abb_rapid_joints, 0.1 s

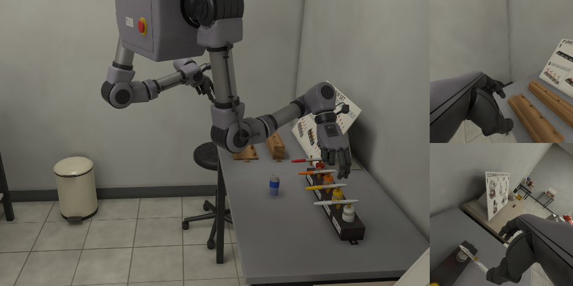R joints 0 4 102 -34 -111 104, 357 -401 236, 6 -2 -100, -40 -92 0, 71, tips 15 4 124, 24 90 126, 5 90 126, -11 40 66, -27 38 59. L joints -23 1 124 -14 -58 63, 388 301 253, 36 -30 -88, -64 -77 0, 28, tips 15 -17 125, 23 -76 126, 5 -43 74, -11 -40 66, -27 -38 59. Torso joints 718. Base. Camera -587 -1111 826, 52 75 -42, 82 -57 1
T_ROB_R: MoveAbsJ [0.3,4.0,101.8,-33.5,-111.2,104.2], vmax, fine, tool0;
T_ROB_R: g_MoveTo 71.3;
T_ROB_R: Set_thumb [15.0,4.0,124.2];
T_ROB_R: Set_index [24.4,90.2,125.8];
T_ROB_R: Set_middle [5.0,90.5,125.5];
T_ROB_R: Set_ring [-11.3,40.2,66.1];
T_ROB_R: Set_little [-27.1,38.0,59.2];
T_ROB_L: MoveAbsJ [-22.9,1.4,124.0,-14.3,-58.5,63.2], vmax, fine, tool0;
T_ROB_L: g_MoveTo 28.0;
T_ROB_L: Set_thumb [15.3,-16.7,124.6];
T_ROB_L: Set_index [23.1,-75.9,126.0];
T_ROB_L: Set_middle [5.0,-43.4,74.0];
T_ROB_L: Set_ring [-11.3,-40.2,65.9];
T_ROB_L: Set_little [-27.1,-37.8,59.1];
Set_torso [717.8];
Set_base [0.0,0.0,0.0];

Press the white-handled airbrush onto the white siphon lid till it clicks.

T_ROB_R: MoveAbsJ [-0.2,3.5,104.0,-34.4,-113.0,102.9], vmax, fine, tool0;
T_ROB_R: g_MoveTo 90.7;
T_ROB_R: Set_thumb [15.0,-8.0,124.2];
T_ROB_R: Set_index [25.4,99.2,125.8];
T_ROB_R: Set_middle [5.0,101.5,125.5];
T_ROB_R: Set_ring [-11.4,40.5,65.8];
T_ROB_R: Set_little [-27.2,38.0,59.3];
T_ROB_L: MoveAbsJ [-22.9,1.3,124.0,-14.3,-58.4,63.2], vmax, fine, tool0;
T_ROB_L: g_MoveTo 27.8;
T_ROB_L: Set_thumb [15.2,-16.8,124.6];
T_ROB_L: Set_index [23.3,-76.3,126.0];
T_ROB_L: Set_middle [5.0,-43.2,73.4];
T_ROB_L: Set_ring [-11.4,-40.6,65.8];
T_ROB_L: Set_little [-27.1,-37.8,59.2];
Set_base [0.1,0.2,0.0];
